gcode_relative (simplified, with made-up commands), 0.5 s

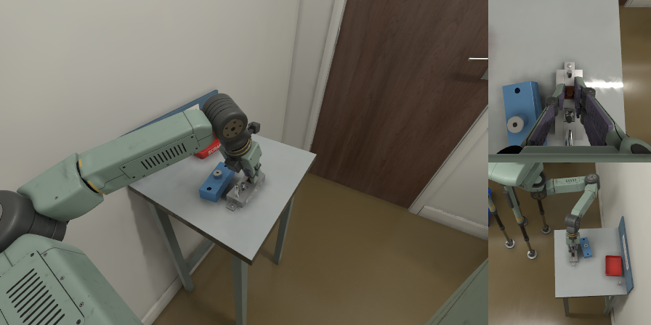R 612 -295 51, 19 -39 -90, -89 -45 0, 16. Base. Camera 230 -44 460, 67 -40 -63, -51 -86 0

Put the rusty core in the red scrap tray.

G91 G1 X0.5 Y0.2 Z2.9 A0.0 B0.0 C0.0 S0.0
